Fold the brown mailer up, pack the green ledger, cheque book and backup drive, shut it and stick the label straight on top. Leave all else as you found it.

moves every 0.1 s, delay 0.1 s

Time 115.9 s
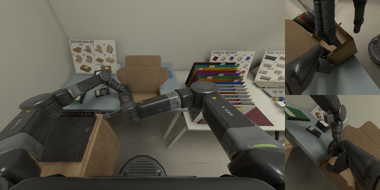C549 R471623338488594532469466589053t515513624i521580625m504581625r488581622l473583609e562573313 L469639361507600500400507500003t516460623i522442625m505442624r488441620l472441609e404578300 E500549

R503510500
R501509500
R501509499
R501510499
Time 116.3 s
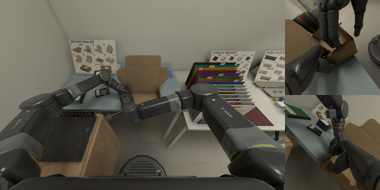C549 R471626338488594532468465588052t515513624i521580625m504581625r488581622l473583609e563576312 L469639361507600500400507500003t516461623i522442625m505442624r488441620l473441609e404578300 E500549

R501513499
R501516499
R502515499
Rm500498503 L501501499500500500500
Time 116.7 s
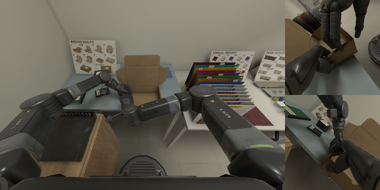C549 R471628339487593535468463587054t515513624i521580625m504583623r488581622l473583609e562578313 L469639362507600500400507500003t516461623i522442625m505442624r488441620l473441609e404578301 E500549

Rm500496504
R502513500
Rm500496505
Rm500496505 Lm500512494l501502499
R502512500m500496505 Lt502477490i498515494m500511494
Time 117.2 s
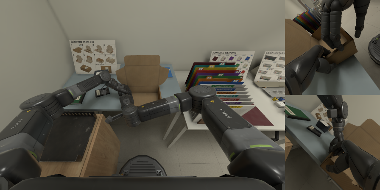C549 R471627339487592536468462587053t515513624i521580625m504582624r488581622l473583609e562578313 L469639362507600500400507500003t516461623i522442625m505442624r488441620l473441609e404578301 E500549

R502500500m500496504e501493502 Lt501482493i499512495m499510495r500501500
R506488500496500499500t500503500i500498500m500496502r500498500l500498500e505486504 Lt501485494i499510496m499509495l501500500
R526481497502502501500t500504500m500498499e523488501 Lt501487496m500508496
R548478490508505503500t500510499i500494500m500497497r500496500l500496500e540495495 L500501499t501489496i499509497m501507496
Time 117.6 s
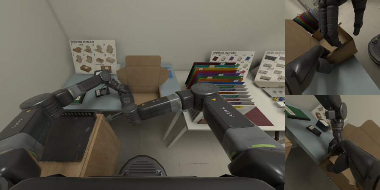C549 R473624338488593535468463587050t515514624i521580625m504579628r488580622l473582609e563575313 L470639361507600500400507501004t515461623i521442625m503442624r488441621l473441609e404578300 E500549

R561481487511507504500t500513498i500492499m500497497e549498490 Lt500490497i500509497
R561487488513507504500t500502500i500497500m500496499r500496500l500496500e547500487 Lt500491497i500508497l499500500
R556498492515506504500t500500501l500498500e543505483 Li500507497m500506497r501500500
R552509496516505504500t500496501i500500501m500499501r500498500e540511479 Lt501491497r500499500
